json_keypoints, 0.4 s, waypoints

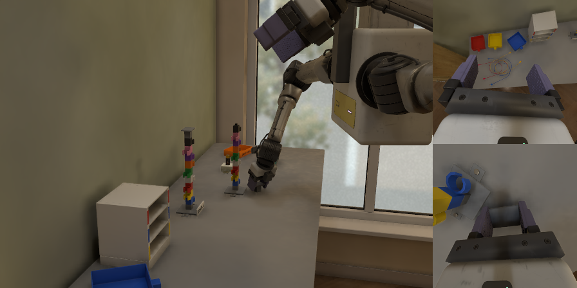R 274 -502 29, 23 -36 -91, -85 -53 0, 49. L 325 388 607, 76 -16 -63, -40 -88 -26, 94. Base. Camera 419 1217 643, 1 -97 -25, -100 -1 0
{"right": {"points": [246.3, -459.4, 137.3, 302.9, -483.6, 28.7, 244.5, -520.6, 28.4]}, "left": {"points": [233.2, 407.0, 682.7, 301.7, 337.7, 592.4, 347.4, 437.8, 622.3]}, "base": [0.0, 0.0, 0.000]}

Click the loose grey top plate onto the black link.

{"right": {"points": [246.1, -459.8, 143.4, 299.4, -485.7, 34.7, 248.2, -518.5, 34.5]}, "left": {"points": [233.2, 407.1, 682.8, 301.7, 337.8, 592.5, 347.4, 437.9, 622.3]}, "base": [0.1, 0.2, 0.000]}
